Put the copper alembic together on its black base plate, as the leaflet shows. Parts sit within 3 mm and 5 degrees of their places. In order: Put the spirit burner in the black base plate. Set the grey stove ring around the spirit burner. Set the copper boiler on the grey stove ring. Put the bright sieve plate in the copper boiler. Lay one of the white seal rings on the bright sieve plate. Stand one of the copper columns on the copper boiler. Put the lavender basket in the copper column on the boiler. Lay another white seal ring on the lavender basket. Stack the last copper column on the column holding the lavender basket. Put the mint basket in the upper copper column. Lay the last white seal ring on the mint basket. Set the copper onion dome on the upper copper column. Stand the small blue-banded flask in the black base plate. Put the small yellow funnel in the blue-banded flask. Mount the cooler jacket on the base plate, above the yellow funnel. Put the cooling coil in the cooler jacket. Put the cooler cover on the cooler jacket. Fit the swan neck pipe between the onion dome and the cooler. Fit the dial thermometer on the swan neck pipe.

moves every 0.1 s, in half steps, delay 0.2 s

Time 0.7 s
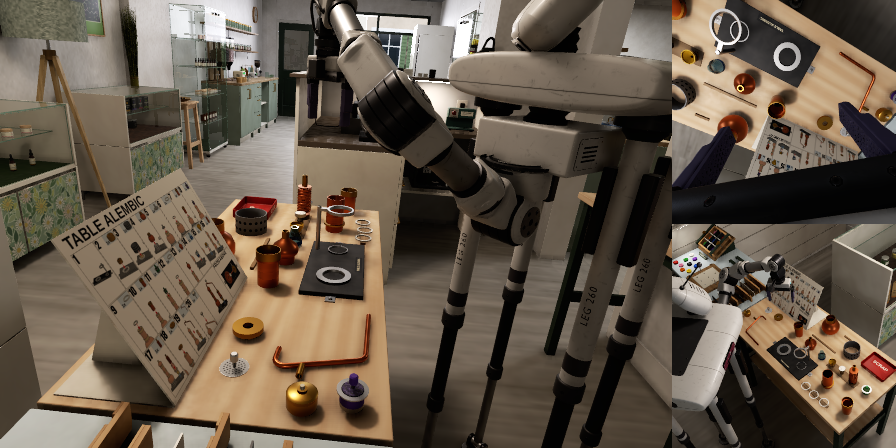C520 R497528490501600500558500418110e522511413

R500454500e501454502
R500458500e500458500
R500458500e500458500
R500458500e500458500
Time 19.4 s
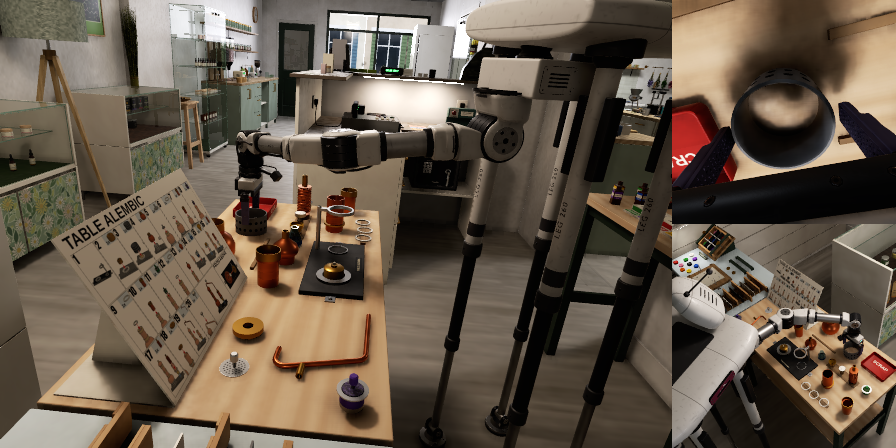C520 R442617567500600500491500400110e506547503

R500500500500500500480
hold
hold
hold
hold
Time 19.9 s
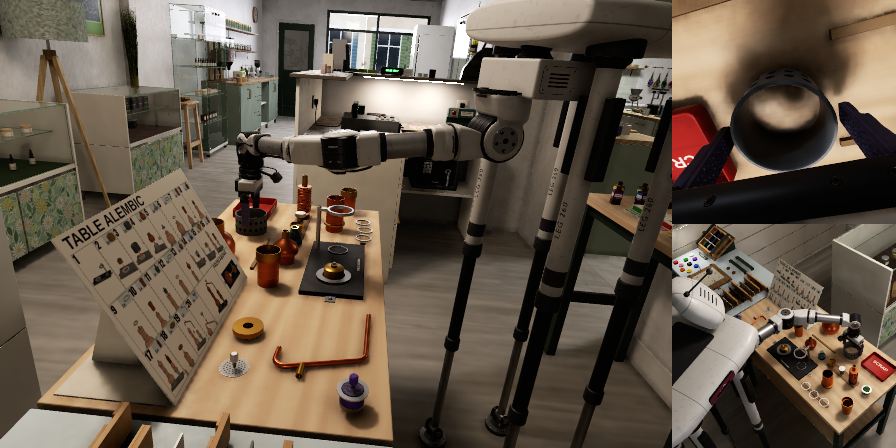C520 R442617567500600500491500400109e506548503

hold
hold
R500500500500500500493
R500500500500500500504
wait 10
R500480497
R500452497
R501418492
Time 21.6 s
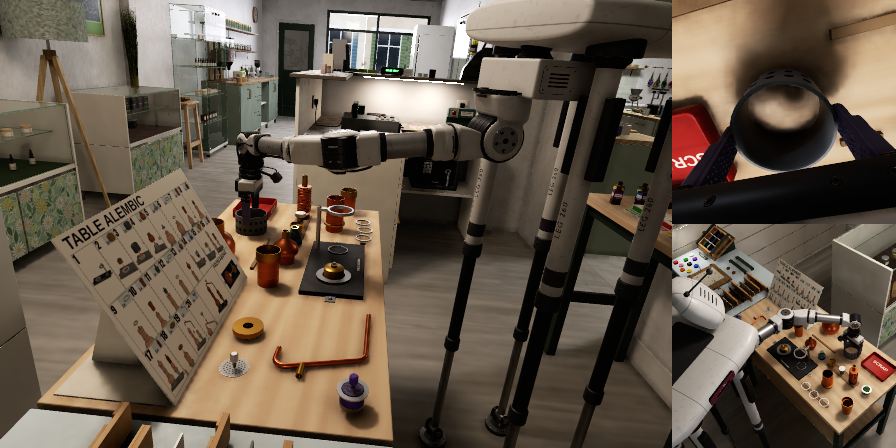C520 R442616567500600500491500400096e506547503

R508398484
R516394461e506456444
R526404441
R536430417
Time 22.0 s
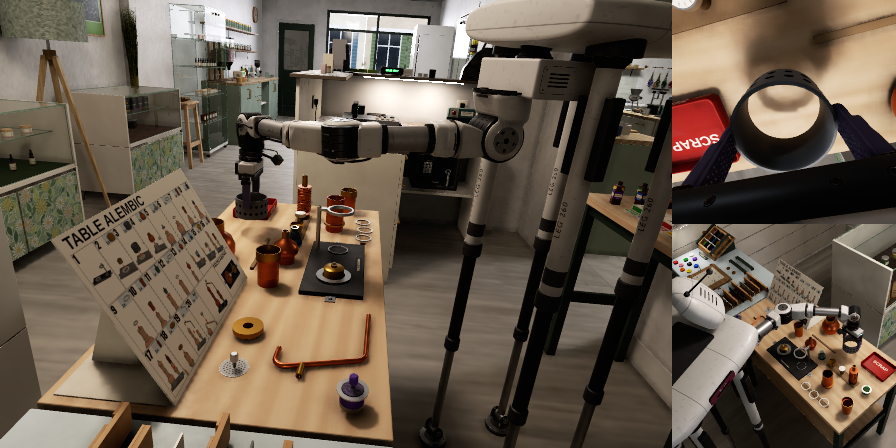C520 R444598564500600500491500400096e506538497

R542454405
R547480394
R550494392
R556504393
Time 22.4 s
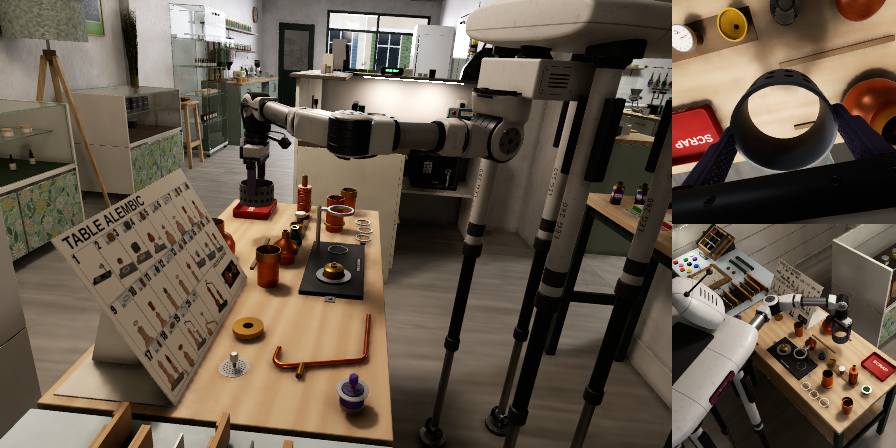C520 R451588546499600500491500400096e511534476

R562506395
R569508401500500500500
R575506406
R583506413
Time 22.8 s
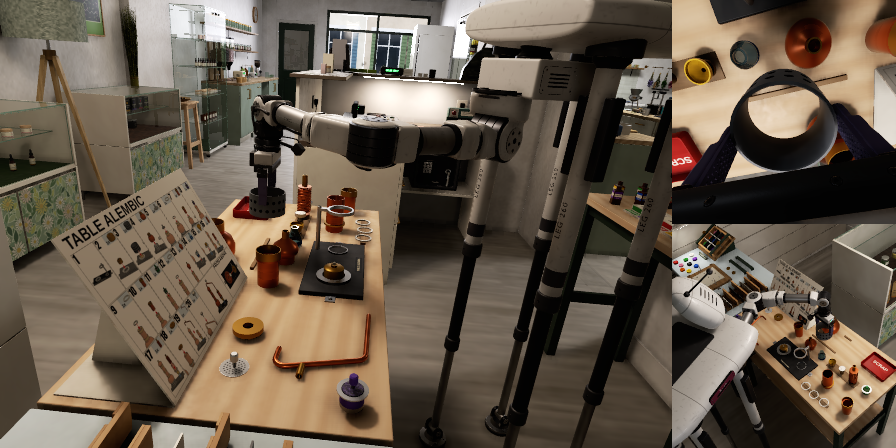C520 R463588525499600500491500400096e522535455

R587506419e583516417
R594508425
R597508429
R599506433
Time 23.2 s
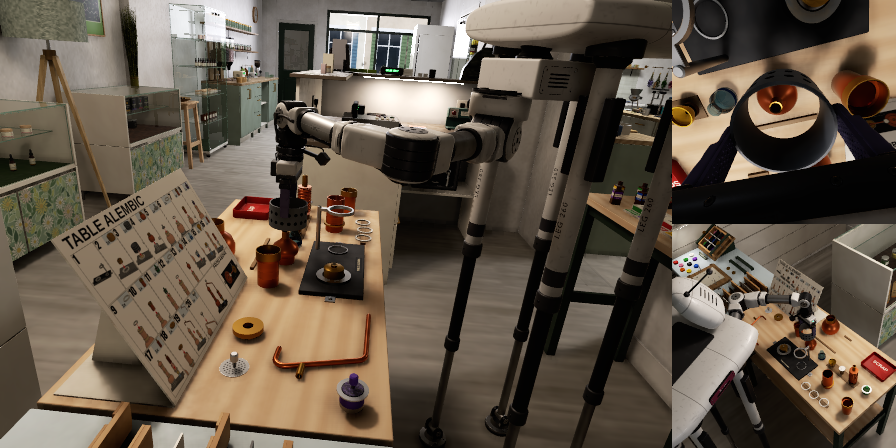C520 R480590508499600500491500400096e538537438

R599508435
R592524440
R581542448
R554552468
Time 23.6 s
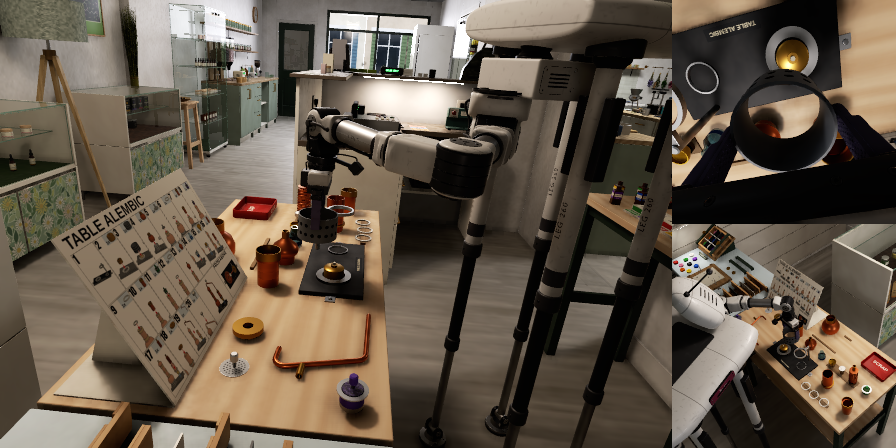C520 R499592495499600500491500400096e559538426

R525550484e535530490
R506532495
hold
hold
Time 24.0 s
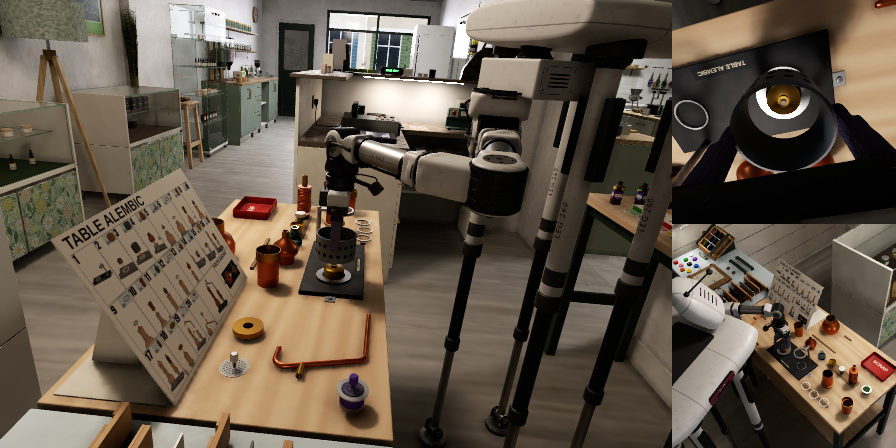C520 R506601490500600500491500400096e568544423

hold
R500508503
R500516503
R500522503
R500526500
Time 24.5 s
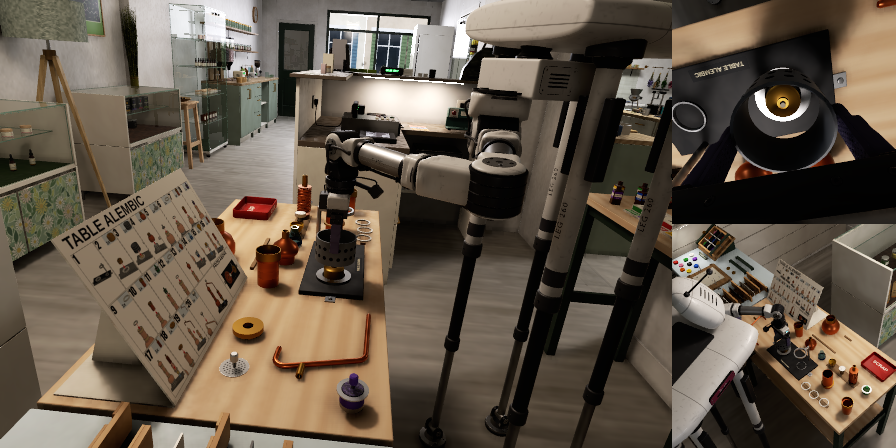C520 R506602490500600500491500400096e567544423

R500536500
R500542500
R500540500
R501532502500500500515
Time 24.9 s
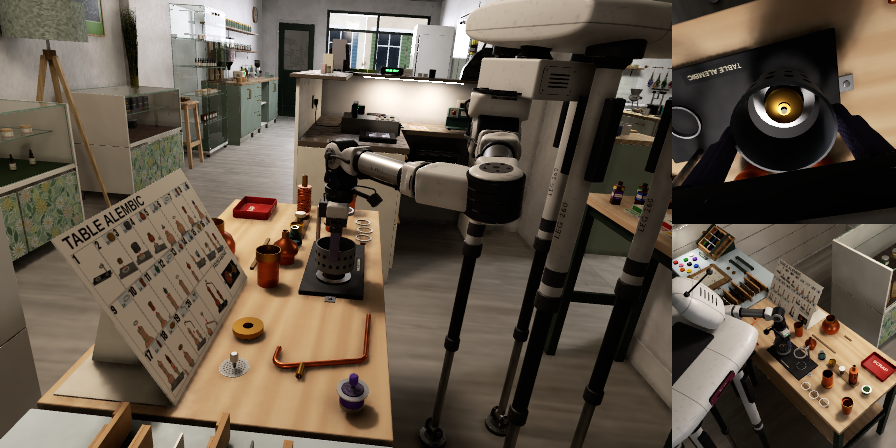C520 R506609490500600500491500400096e567547423

R500518500
hold
hold
hold
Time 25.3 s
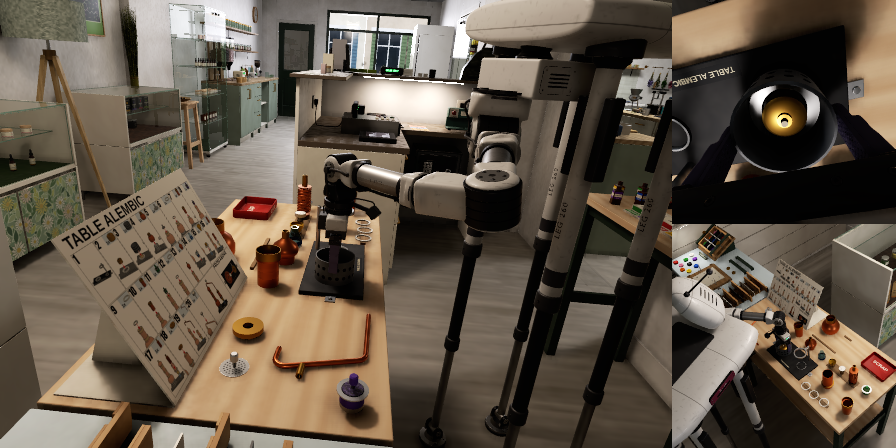C520 R506614490500600500491500400105e567549423

hold
R500476500e502496499
R497452502500500500470
R473434507
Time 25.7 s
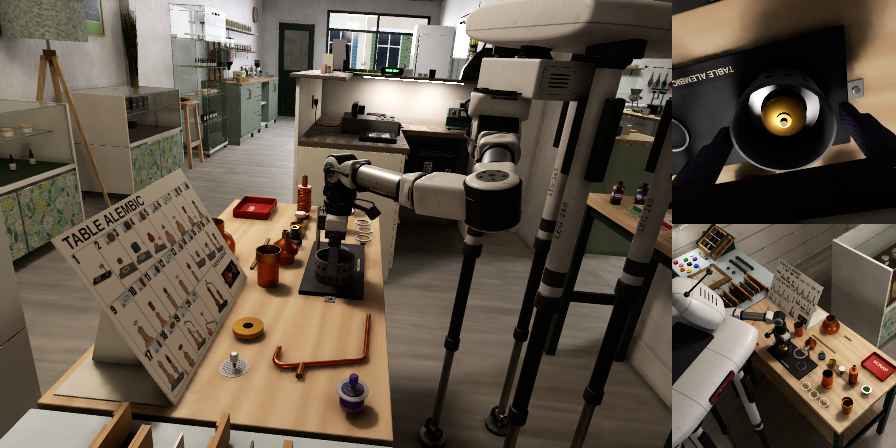C520 R506613490500600500491500400110e567549423

R445434516
R413450524
R394470530
R385482532e406492548
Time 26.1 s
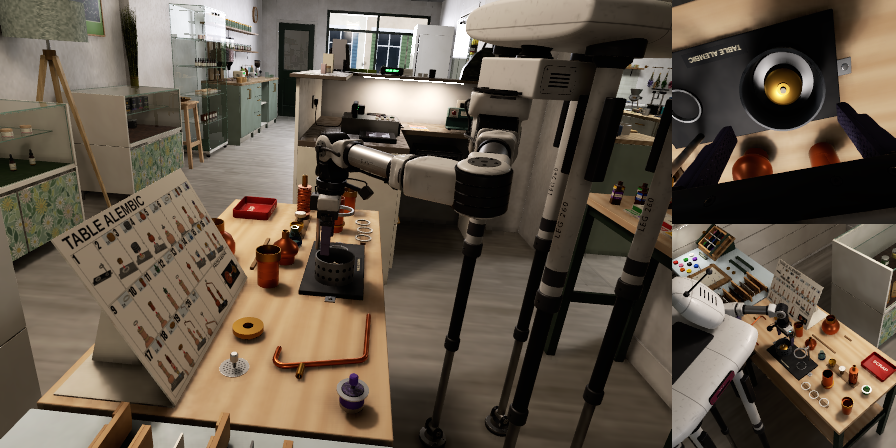C520 R496601493500600500491500400092e558543426

R384484530e408496557
R384484530
R383482533
R383484533
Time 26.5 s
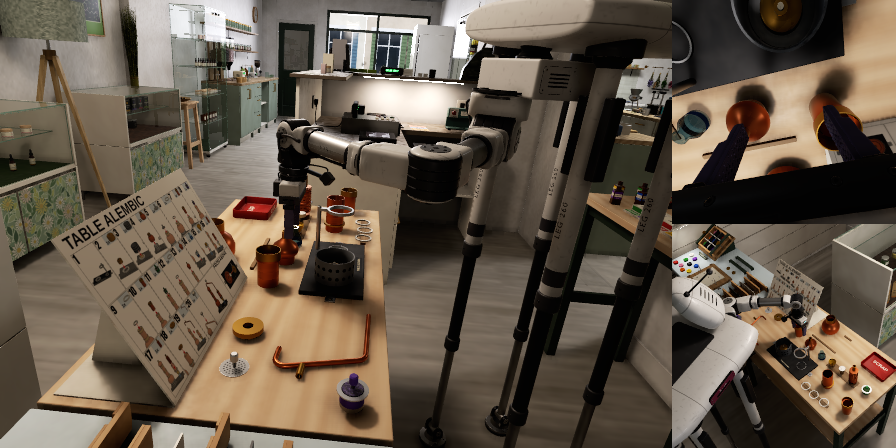C520 R473597500501600500491500400080e539541437

R384484530
R384484530
R384484530
R384484530
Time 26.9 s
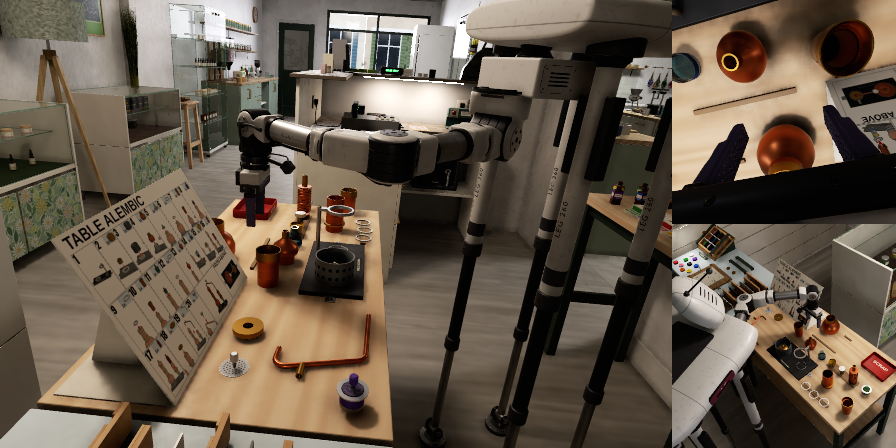C520 R450593507501600500491500400080e524538453

R390490528
R416506521
R449520512
R477520502498500501500
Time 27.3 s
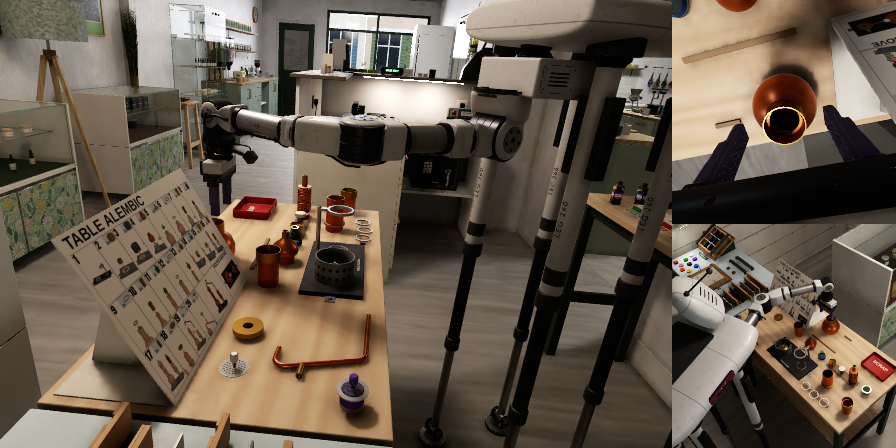C520 R429591513500600501491501400080e511535474

hold
R499502498
hold
hold
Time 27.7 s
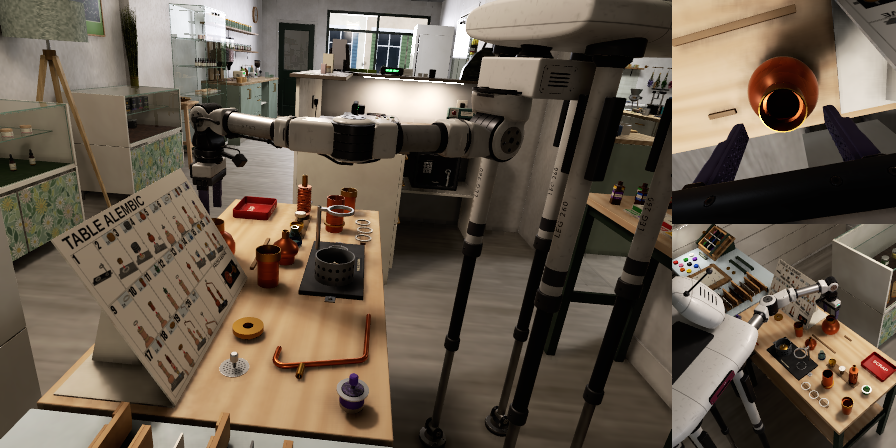C520 R427593514500600500491500400080e510536478

R500514500
R501526502
R501540502
R501544502
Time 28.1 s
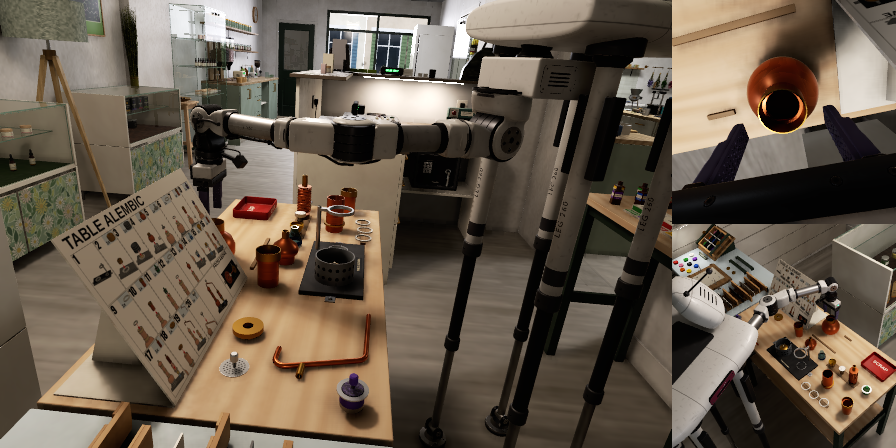C520 R427597514500600500491500400080e510537478

R500540500
R500530500
R500516500
R500506500
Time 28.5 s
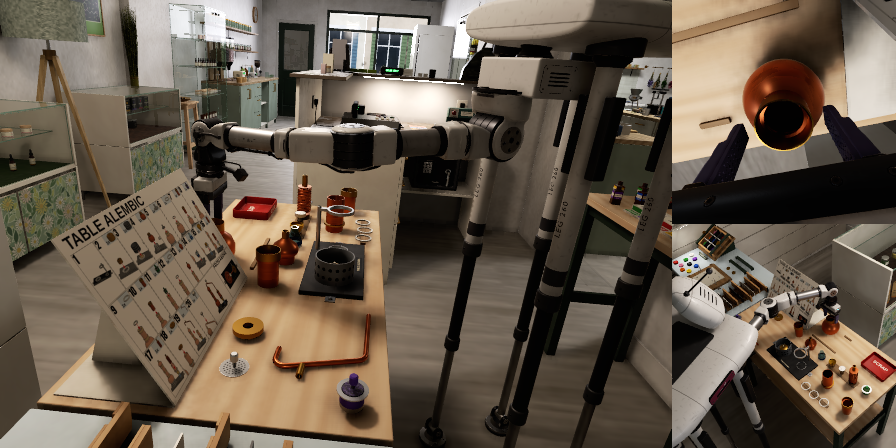C520 R427604514500600500491500400080e510541478

hold
R500500500500500500469
hold
hold
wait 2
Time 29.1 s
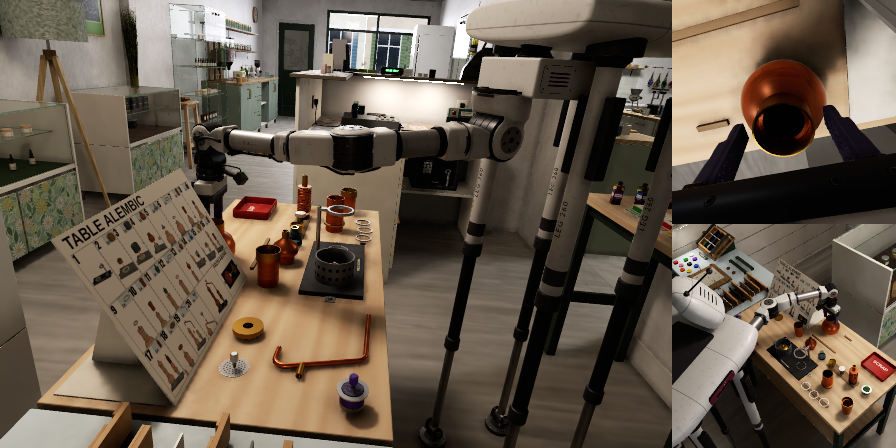C520 R427605514500600500491500400067e510542478

hold
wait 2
R500480500
R500456500
R506422498
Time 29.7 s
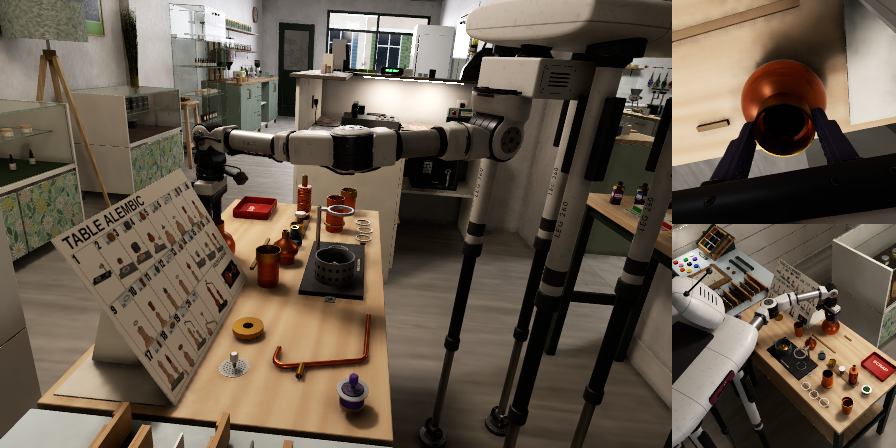C520 R427604514500600500491500400058e510541478

R516402495
R535396490e517458458
R551404485
R574424479
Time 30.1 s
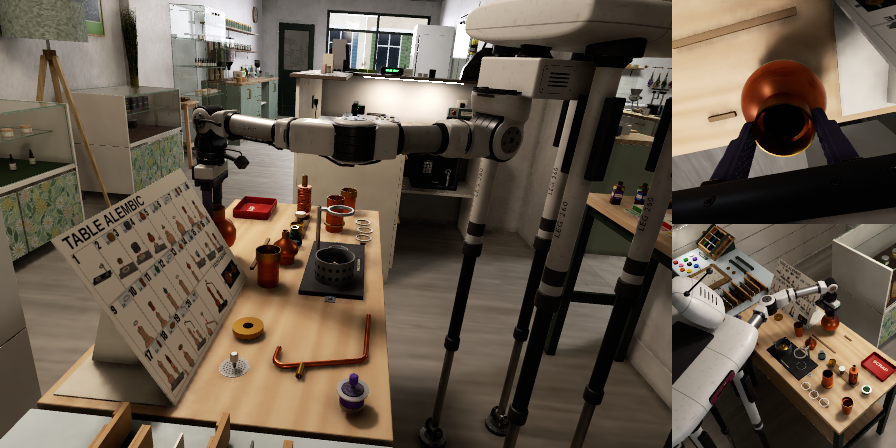C520 R429589513500600500491500400058e512533473

R588440475
R600464471
R605480471
R608492468
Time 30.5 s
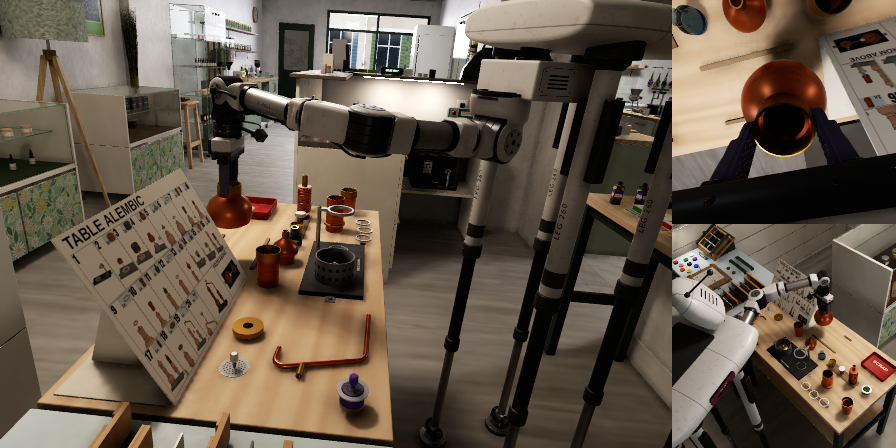C520 R444575509500600500491500400058e521528457

R609498470
R609500470
R609502470
R609500470e577514439
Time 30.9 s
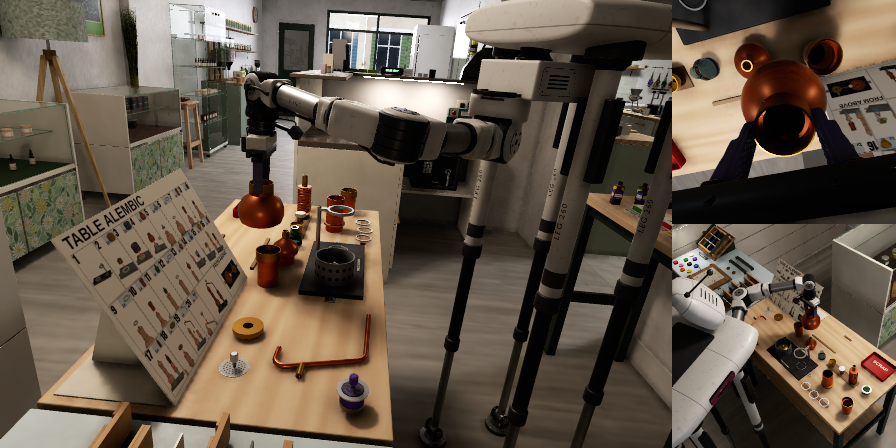C520 R465574502500600499491499400058e535529441

R608500471501500502500e585494443
R608500471e592478446
R608504471e592482453
R599520473500500497500e583502462
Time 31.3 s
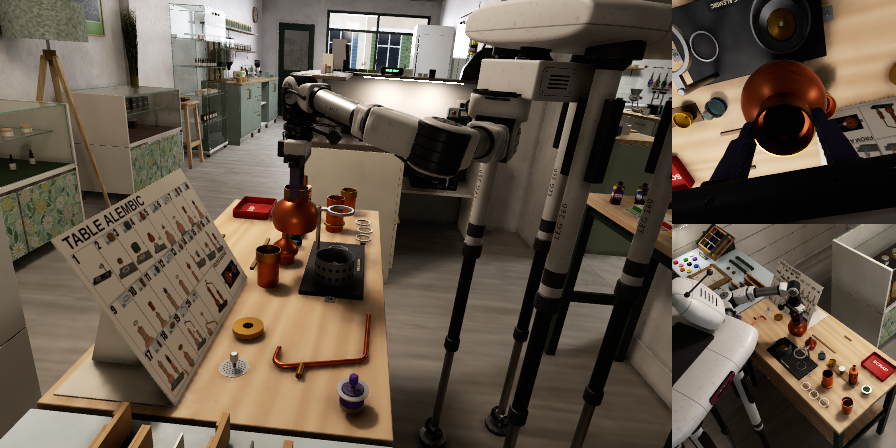C520 R486574496499600500491500400058e551528430

R584542479
R552550487
R525544494
R506526498
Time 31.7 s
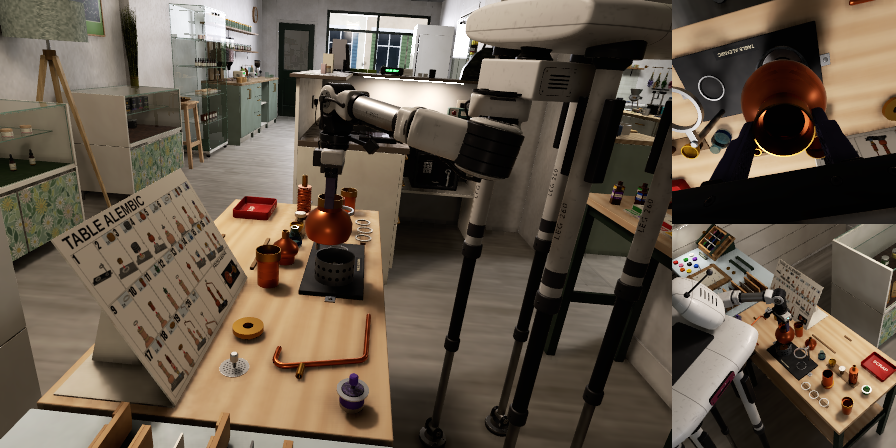C520 R504580491500600500491500400058e566530423

hold
hold
R501498502
hold
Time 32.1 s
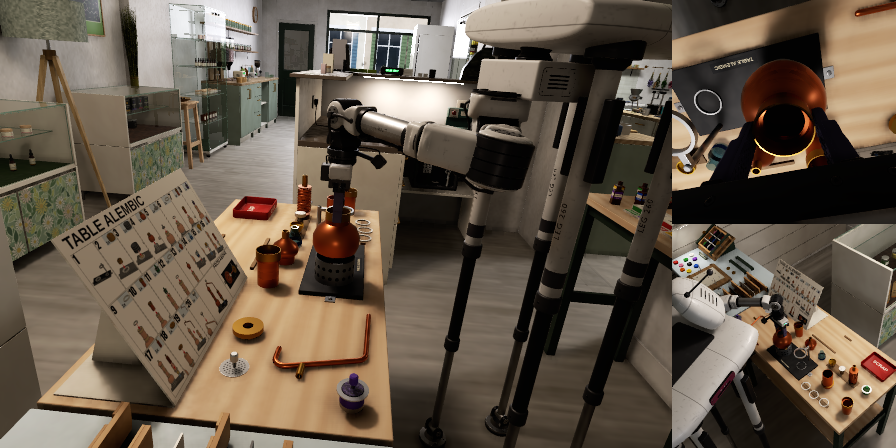C520 R506585490500600500491500400058e567532423

R500502500
R499506498
R499512498
R500514500
R500514500
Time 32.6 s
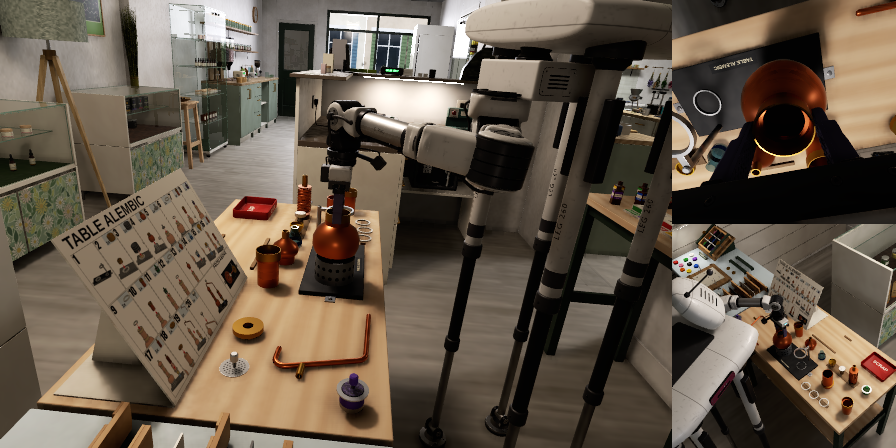C520 R506586490500600500491500400058e567533423

R500512500
R500510500500500500516
R501506502
hold
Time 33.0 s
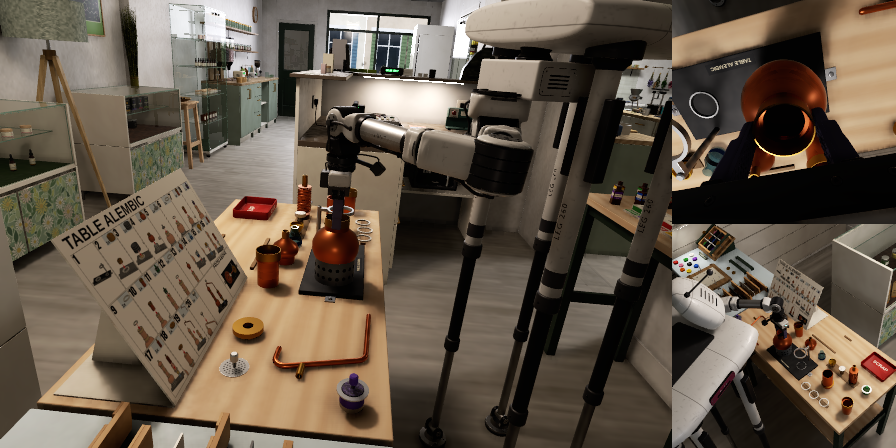C520 R506589490500600500491500400058e567534422

hold
hold
hold
hold
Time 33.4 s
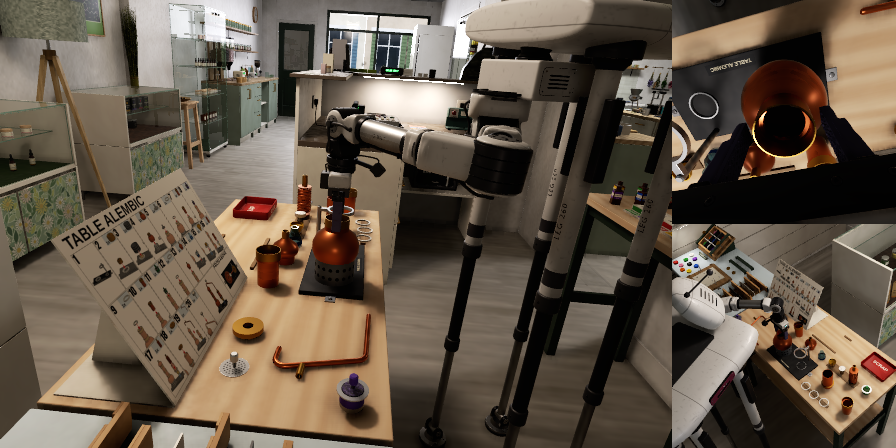C520 R506589490500600500491500400074e567534423

hold
R499478498
R498454497500500500462
R489430478500494500500
R478428456500490500500
R465458429500482500500
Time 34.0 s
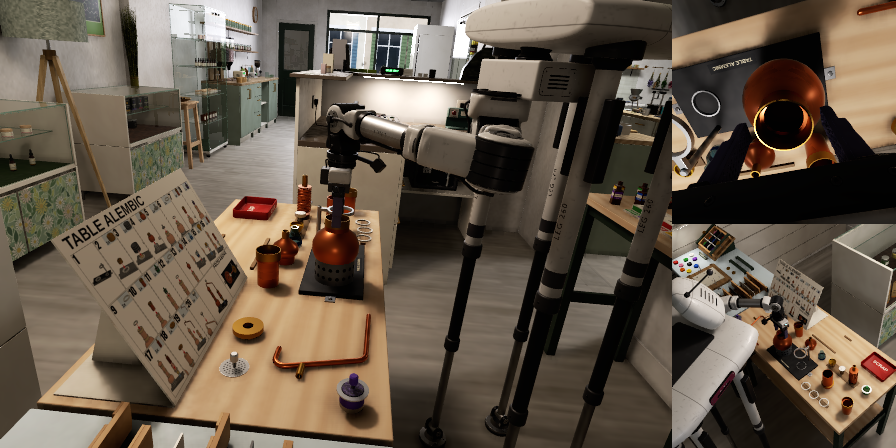C520 R506583490500600500491500400074e567530423

R454498410500478500500
R449528399500476500500
R448536397500476500500
R449538399500476500500
